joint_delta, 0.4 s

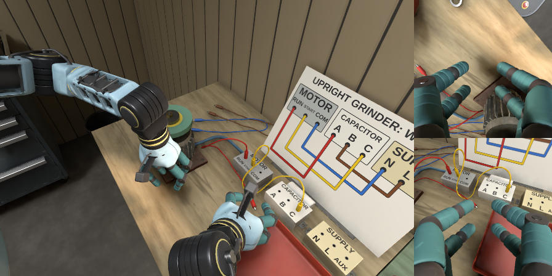R joints 4 54 -30 133 14 -58 134, 482 -181 971, 76 20 -62, 25 -97 0, 21, tips 19 -19 131, 19 19 131, -19 19 131, -19 -19 131. L joints 63 24 -77 106 63 -94 21, 410 17 946, 7 -5 -100, -55 83 -8, 35, tips 18 25 131, 19 -26 131, -19 -25 131, -19 25 131. Torso joints 764. Base. Camera 247 -320 1453, 45 53 -72, 75 -66 -2

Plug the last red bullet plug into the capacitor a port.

R506494496496500496497501t500500500i500500500m500500500r500500500 L499503501497500505494499t500500500i500500500m500500500r500500500 B544528441
